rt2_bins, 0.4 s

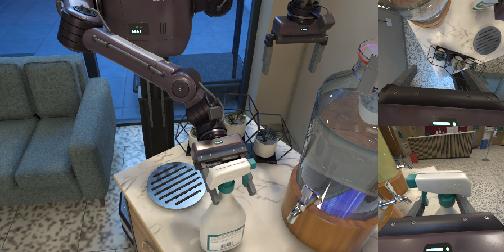R 726 158 200, 93 17 -34, 18 -98 0, 68. L 463 346 334, 0 0 -100, 0 -100 0, 110. Camera 1090 26 680, -77 9 -63, 11 99 0

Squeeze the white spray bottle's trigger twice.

0 128 127 128 128 128 128 162 128 128 128 128 128 128 0
